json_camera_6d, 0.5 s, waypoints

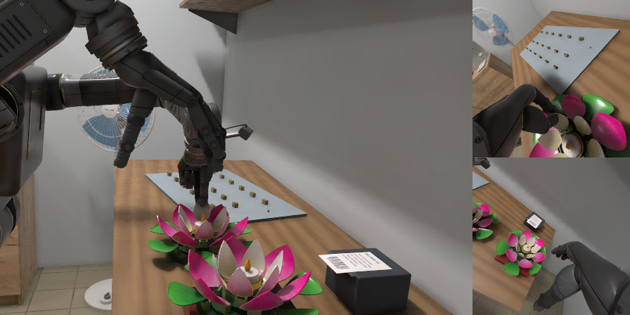R -88 2 563, -7 98 20, 97 1 26, 96, tips 15 -12 123, 21 106 124, 4 106 125, -13 107 122, -28 104 102. L -82 103 1042, -1 99 11, 20 11 -97, 0, tips 16 -39 124, 23 -50 126, 7 -52 125, -10 -43 56, -22 -42 51. Base. Camera 425, 6 -98 -21
{"right": {"position": [-0.088, 0.002, 0.563], "rotation": [-0.250, -0.215, 0.944, 0.966, 0.011, 0.258], "gripper": 0.096, "thumb": [0.015, -0.012, 0.123], "index": [0.021, 0.106, 0.124], "middle": [0.004, 0.106, 0.125], "ring": [-0.013, 0.107, 0.122], "little": [-0.028, 0.104, 0.102]}, "left": {"position": [-0.082, 0.103, 1.042], "rotation": [0.980, -0.011, 0.201, 0.201, 0.112, -0.973], "gripper": 0.000, "thumb": [0.016, -0.039, 0.124], "index": [0.023, -0.050, 0.126], "middle": [0.007, -0.052, 0.125], "ring": [-0.010, -0.043, 0.056], "little": [-0.022, -0.042, 0.051]}, "base": [0.000, 0.000, 0.000]}

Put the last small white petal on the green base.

{"right": {"position": [-0.088, 0.002, 0.563], "rotation": [-0.250, -0.214, 0.944, 0.966, 0.011, 0.258], "gripper": 0.096, "thumb": [0.015, -0.012, 0.123], "index": [0.021, 0.106, 0.124], "middle": [0.004, 0.106, 0.125], "ring": [-0.013, 0.107, 0.122], "little": [-0.028, 0.104, 0.102]}, "left": {"position": [-0.084, 0.109, 1.044], "rotation": [0.985, -0.032, 0.169, 0.172, 0.137, -0.976], "gripper": 0.000, "thumb": [0.018, -0.053, 0.119], "index": [0.022, -0.043, 0.122], "middle": [0.006, -0.049, 0.123], "ring": [-0.011, -0.043, 0.056], "little": [-0.022, -0.042, 0.051]}, "base": [0.000, 0.000, 0.000]}
